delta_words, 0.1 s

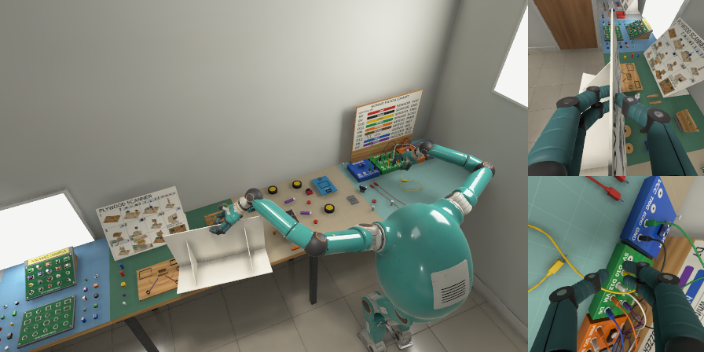R 697 1383 1600, -43 82 39, -66 -57 49, 18, tips 0 -18 145, 12 17 147, -12 17 147. L -303 1089 932, -78 62 -11, -16 -2 99, 0, tips 0 5 145, 12 -11 145, -12 -6 145. Base. Camera 2305, -6 66 75, 100 8 0

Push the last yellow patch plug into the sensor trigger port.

R right 22 down 2 near 18 tipnear 13 cw 8 tipleft 18 open 1t500499501i500500500m500500499 L up 1 tipaway 0t500474483i500521489m500527483 B500500500
